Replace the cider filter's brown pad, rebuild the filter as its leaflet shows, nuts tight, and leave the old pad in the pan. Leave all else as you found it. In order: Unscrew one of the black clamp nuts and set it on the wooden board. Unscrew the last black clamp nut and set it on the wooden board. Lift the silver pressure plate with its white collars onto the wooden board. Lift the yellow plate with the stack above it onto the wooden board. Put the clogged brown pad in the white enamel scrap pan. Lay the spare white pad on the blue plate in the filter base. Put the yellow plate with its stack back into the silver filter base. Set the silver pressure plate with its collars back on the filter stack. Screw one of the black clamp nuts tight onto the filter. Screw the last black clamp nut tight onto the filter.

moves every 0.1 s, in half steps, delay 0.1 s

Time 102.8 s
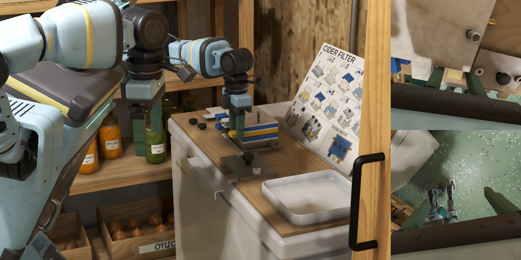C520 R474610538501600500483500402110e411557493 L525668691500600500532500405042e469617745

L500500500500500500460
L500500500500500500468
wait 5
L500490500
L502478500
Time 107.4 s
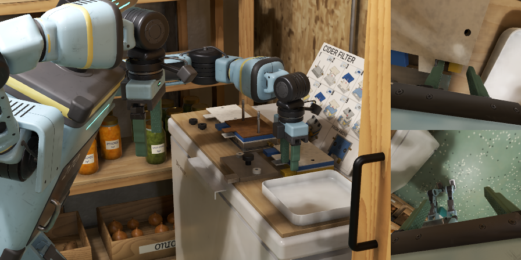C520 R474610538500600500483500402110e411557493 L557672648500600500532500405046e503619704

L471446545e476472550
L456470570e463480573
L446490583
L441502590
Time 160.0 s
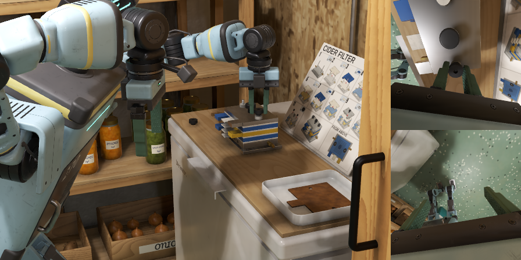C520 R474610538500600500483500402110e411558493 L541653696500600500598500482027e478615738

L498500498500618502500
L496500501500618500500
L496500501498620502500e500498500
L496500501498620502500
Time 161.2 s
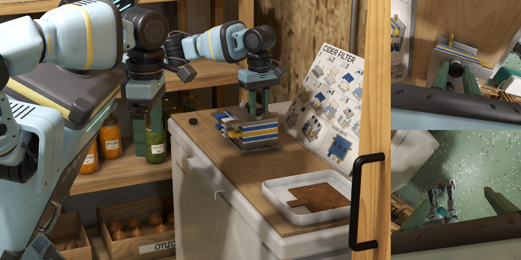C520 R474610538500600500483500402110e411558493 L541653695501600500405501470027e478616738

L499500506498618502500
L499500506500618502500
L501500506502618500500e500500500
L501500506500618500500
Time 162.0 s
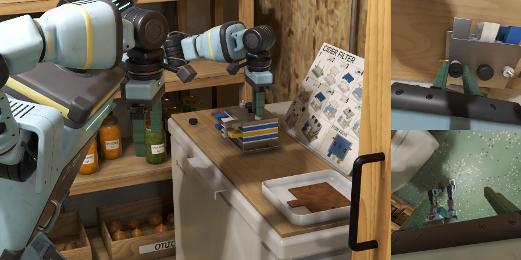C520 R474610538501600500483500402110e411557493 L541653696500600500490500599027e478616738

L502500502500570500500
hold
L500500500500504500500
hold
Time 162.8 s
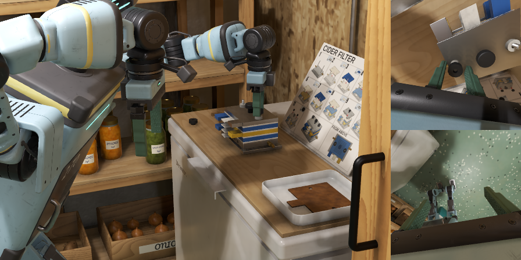C520 R474610538501600500483500402110e411557493 L541653696500600500518500598037e478616738

L500498500502382500500
L500500502502380500500e500500500
L500500500500380500500
L500500500500382500500
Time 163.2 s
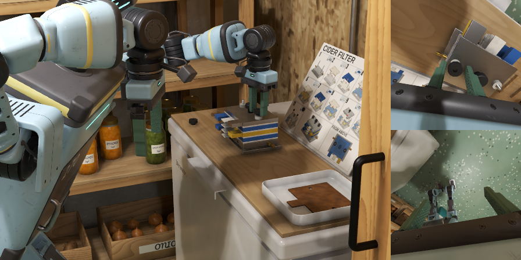C520 R474610538501600500483500402110e411557493 L541653696500600500435500576037e478616738

L500500500502382500500e500494500
L500500500502382500500
L500500500500382500500
L500500500500382500500
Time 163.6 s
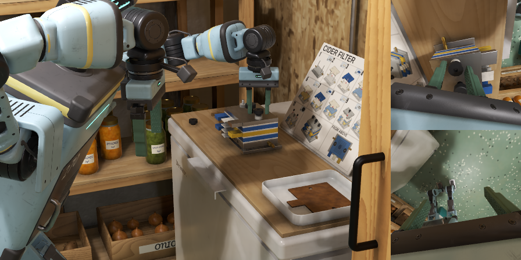C520 R474610538500600500483500402110e411557493 L541653696500600500400500498037e478615738

L500500500502382500500e500496500
L500500500502382500500
L500500500500382500500
L500500500500382500500
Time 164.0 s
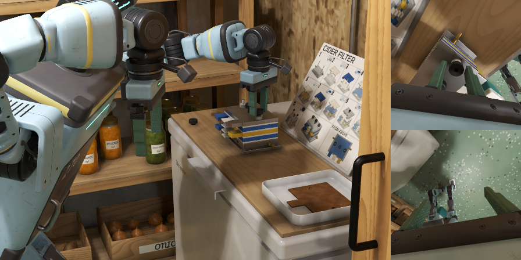C520 R474610538500600500483500402110e411557493 L541653696500600500438500421037e478615738

L500500500500382500500e498492502
L500500500500382500500
L500498500502382500500
L500500500502382500500
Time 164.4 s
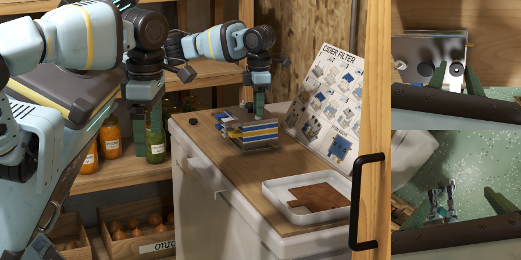C520 R474610538500600500483500402110e411558493 L541653696500600500521500402037e478614738

L500502500500380500500
L500500500500380500500e496496503
L500500500500382500500
L500500500502382500500
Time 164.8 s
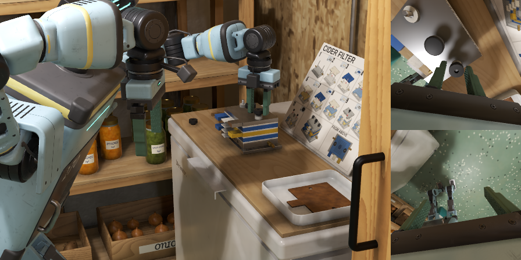C520 R474610538501600500483500402110e411557493 L541653696500600500590500455037e478615738

L500502500502382500500
L500500500502382498500e500496500
L500500500500390500462
L500498500500432500500
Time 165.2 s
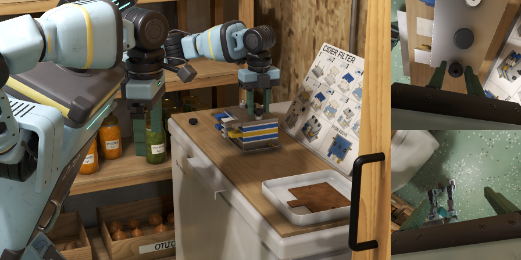C520 R474610538501600500483500402110e411557493 L541653696500600500592500540037e478615738

L500500500500476500500
hold
L500500500500508500500
L500500500500548500500
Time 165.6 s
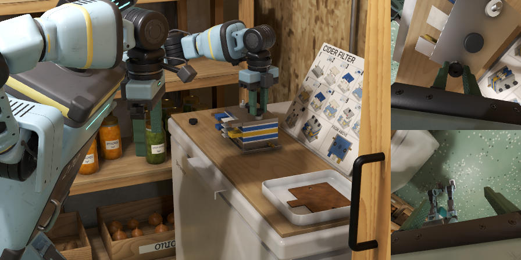C520 R474610538500600500483500402110e411557493 L541653696500600500582500557028e478614738

L500500500500594500500
L500500500500614500500e500500500
L500500500498618500500
L500500500498618500500
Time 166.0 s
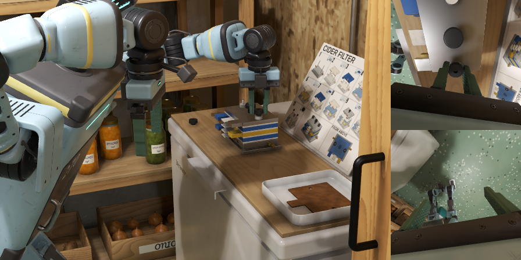C520 R474610538501600500483500402110e411557493 L541653696500600500600500493028e478615738

L498500500498618500500e498494502
L498500500498618500500
L498500500498618500500
L496500501498618500500
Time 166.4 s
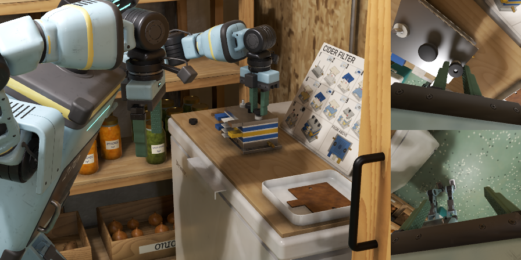C520 R474610538500600500483500402110e411558493 L541653696500600500558500418028e478614738

L496500501498618502500
L496500501498620502500e500498500
L496500503498618502500
L496500503498618502500
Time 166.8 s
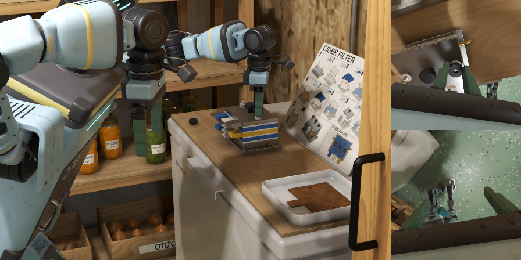C520 R474610538501600500483500402110e411557493 L541653696500600500473500404028e478615738

L496500503498618502500
L497500505498618502500e496496503
L497500505498618502500
L497500505500618502500
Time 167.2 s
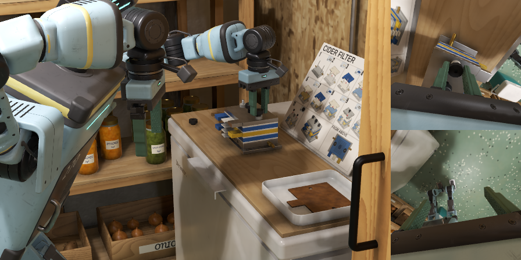C520 R474610538501600500483500402110e411557493 L541653695501600500408501460028e478615738

L499500504500618502500
L499500506500618502500e500498500
L499500506500618502500
L499500506500618502500
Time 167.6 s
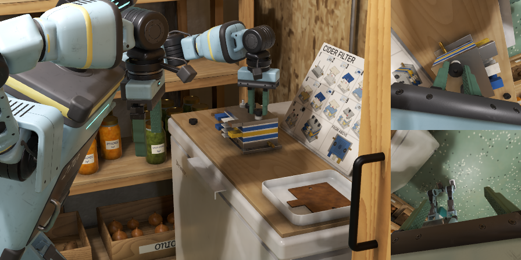C520 R474610538501600500483500402110e411557493 L541653695501600500411501546028e478615738

L501500506500618502500
L501500504500618502500e500496500
L501500504500616500500
L501500504500616500500
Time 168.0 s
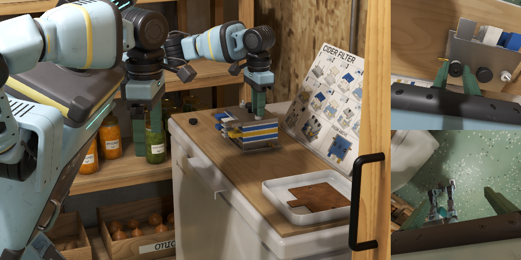C520 R474610538500600500483500402110e411557493 L541653696500600500479500598028e478616738

L503500504500610500510
L502500502500570500509
hold
L500500500500504500500
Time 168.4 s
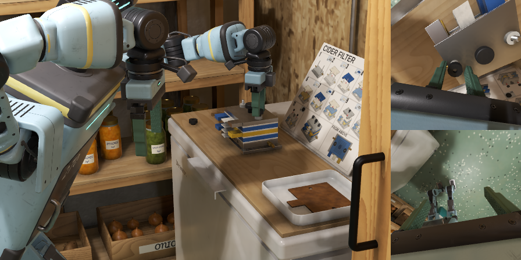C520 R474610538501600500483500402110e411557493 L541653696500600500541500591037e478616738

hold
hold
L500500500500450500500e496494503
L500500500500400500500
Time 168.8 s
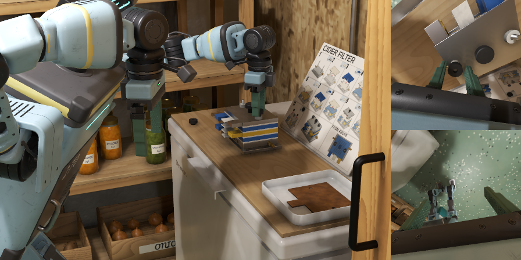C520 R474610538501600500483500402110e411557493 L541653696500600500538500593037e478616738

L500500500500382500500
L500502500502382500500
L500500500502382500500e500498500
L500500500500382500500
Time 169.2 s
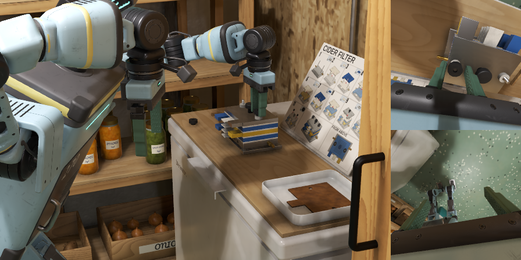C520 R474610538500600500483500402110e411557493 L541653696500600500454500589037e478616738

L500498500500382500500
L500500500502382500500e500496500
L500500500502382500500
L500500500500382500500
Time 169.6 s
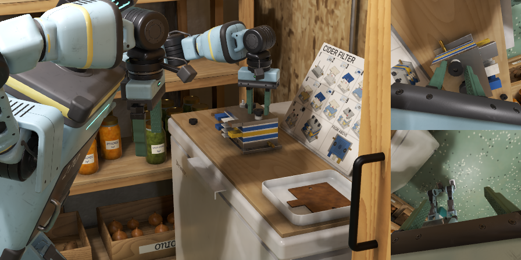C520 R474610538500600500483500402110e411557493 L541653696500600500402500520037e478615738

L500500500500382500500
L500500500500382500500e500494500
L500500500500382500500
L500500500502382500500
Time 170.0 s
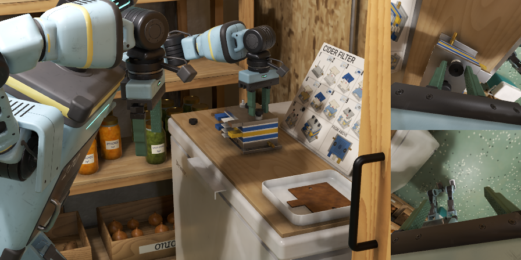C520 R474610538501600500483500402110e411557493 L541653696500600500422500437037e478615738

L500500500502382500500
L500500500500382500500e498496502
L498500500500382500500
L500500500500380500500
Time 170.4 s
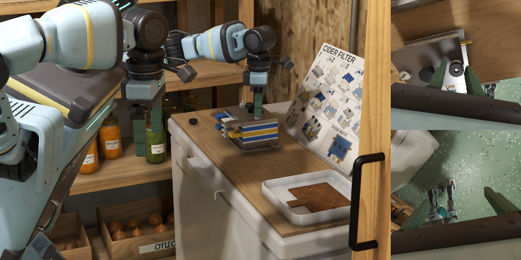C520 R474610538500600500483500402110e411557493 L541654696500600500500500400037e478615738

L500498500500380500500
L500500500500382500500e500496500
L500500500502382500500
L500500500502382500500
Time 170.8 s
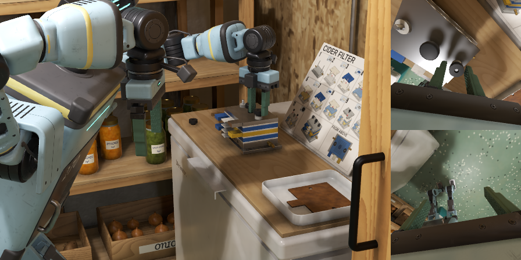C520 R474610538501600500483500402110e411557493 L541653696500600500577500437037e478615738

L500502500500382500500e500498500
L500502500500382500500
L500500500502382500500
L500500500502390500463
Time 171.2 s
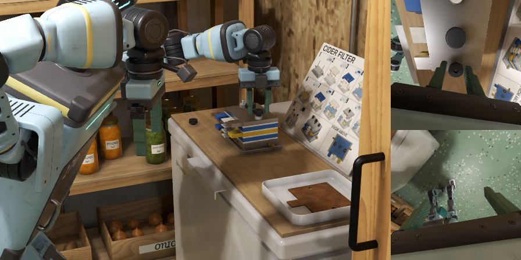C520 R474610538501600500483500402110e411557493 L541653696500600500598500520037e478615738

L500500500500432500500
L500500500500474500500
hold
L500500500500508500500e496492503
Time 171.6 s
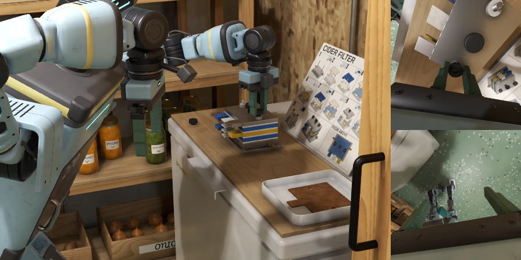C520 R474610538500600500483500402110e411557493 L541653696500600500581500559028e478615738

L500500500500550500500
L500500500498594500500
L500500500498614500500
L500500500498618500500
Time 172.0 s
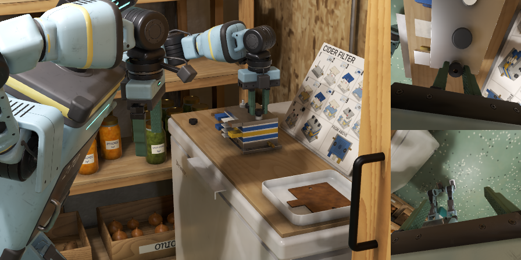C520 R474610538501600500483500402110e411557493 L541653696500600500599500516028e478615738

L500500500498618500500e498494502
L498500500498618500500
L498500500498618500500
L498500500498620502500
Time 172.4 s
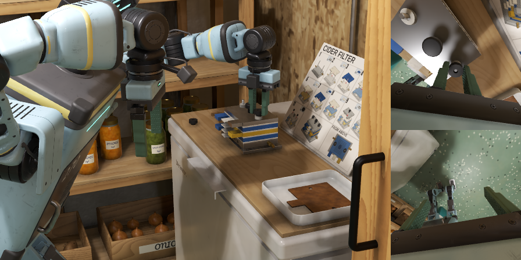C520 R474610538500600500483500402110e411558493 L541653696500600500575500434028e478614738

L498500500498620502500
L498500500498618500500e500498500
L496500503498618500500
L496500503498618500500
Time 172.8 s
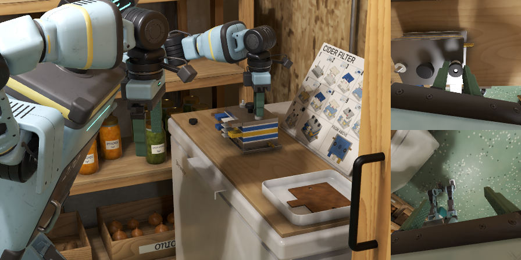C520 R474610538501600500483500402110e411557493 L541653696500600500496500400028e478615738

L496500503498618502500
L496500503498618502500e500498500
L496500503498618502500
L497500505498618502500
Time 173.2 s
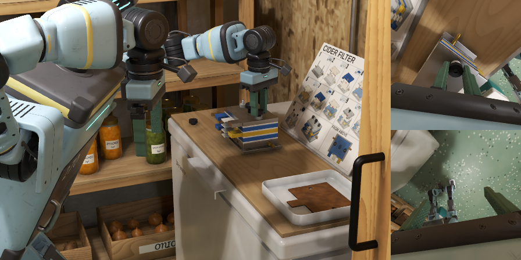C520 R474610538501600500483500402110e411557493 L541654695501600500420500440028e478615738

L499500504500618502500
L499500504500618502500e500496500
L499500504500618502500
L499500504500618502500
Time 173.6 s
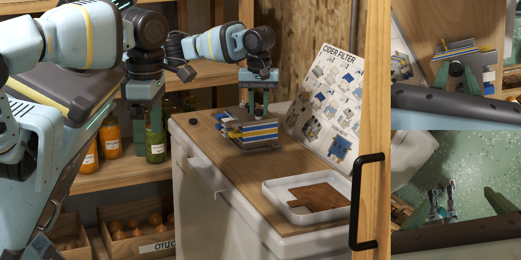C520 R474610538501600500483500402110e411557493 L541654695501600500403501525028e478615738

L499500504500618502500
L501500504500618502500e500498500
L501500504500618502500
L501500504500618500500
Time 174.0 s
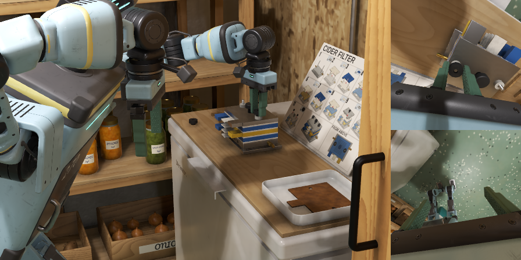C520 R474610538500600500483500402110e411557493 L541654696500600500458500591028e478616738

L501500504500618500500
L500500502500610500510e500496500
L500500502500570500509
hold
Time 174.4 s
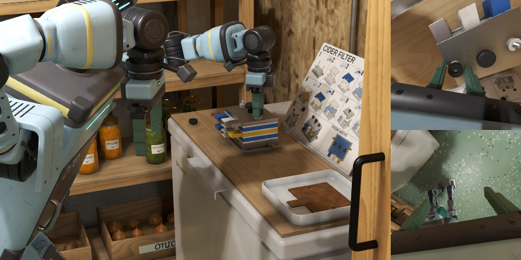C520 R474610538501600500483500402110e411557493 L541654696500600500537500593038e478616738

hold
L500500500500500500500
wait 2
L500500500500454500500
L500500500500408500500
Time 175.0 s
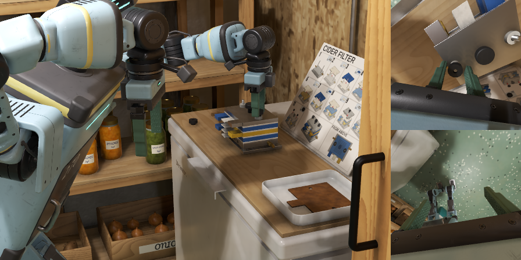C520 R474610538500600500483500402110e411557493 L541654696500600500541500591037e478616738

L500500500500390500500
L502500500500390500500e500496500
L500500500502388500500
L500498500502388500500
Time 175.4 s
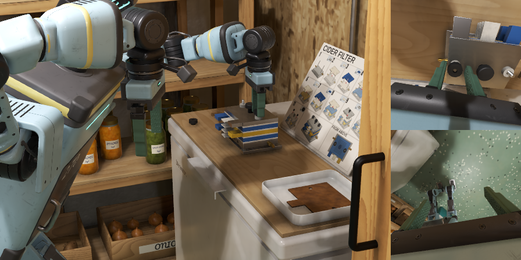C520 R474610538500600500483500402110e411557493 L541654696500600500468500595037e478616738

L500500500500388500500
L500500500500390500500e500496500
L500500500500390500500
L500500500500388500500
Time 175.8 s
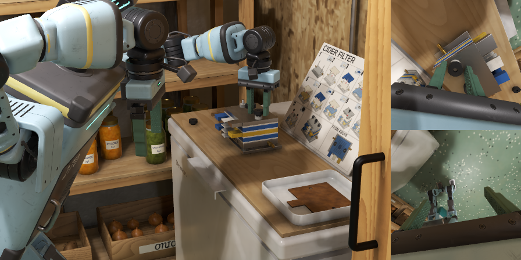C520 R474610538501600500483500402110e411557493 L541654696500600500408500540037e478616738

L500502500502388500500
L500500500502390500500e500494500
L500498500500390500500
L500498500500388500500
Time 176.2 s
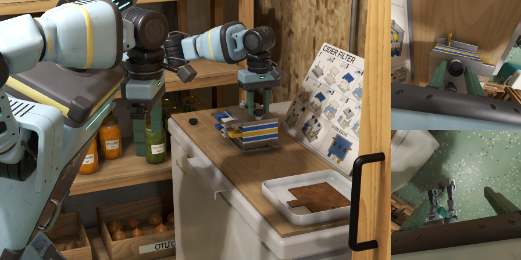C520 R474610538500600500483500402110e411557493 L541654696500600500409500459037e478615738

L500500500500388500500
L500502500500390500500e502496500
L500502500500390500500
L500498500502390500500
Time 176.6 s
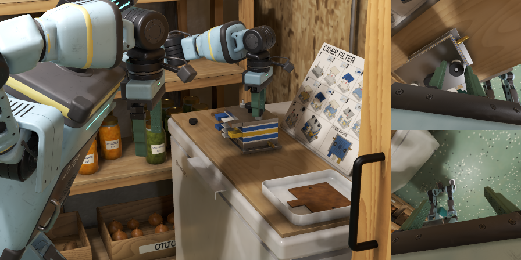C520 R474610538500600500483500402110e411557493 L541654696500600500469500405037e478615738

L500498500500388500500
L500500500500388500500e500496500
L500500500500388500500
L500500500502390500500
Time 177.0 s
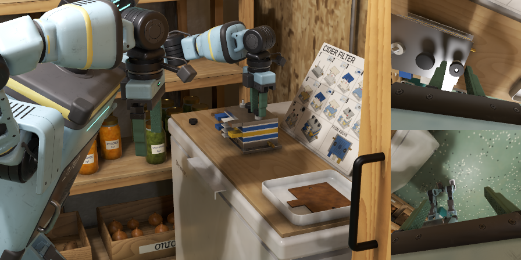C520 R474610538500600500483500402110e411558493 L541654696500600500549500413037e478615738

L500502500502390500500
L500500500500396500463e500496500
L500500500500436500500
L498500502500476500500
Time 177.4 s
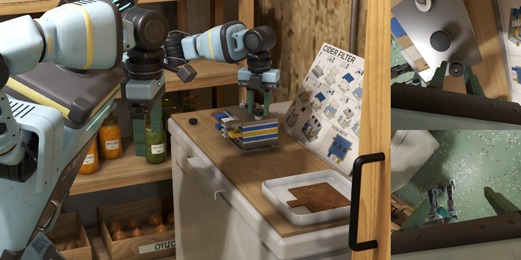C520 R474610538501600500483500402110e411557493 L541654696500600500597500476029e478615738

hold
L498500502500508500500
L498500502500550500500
L498500502500596500500
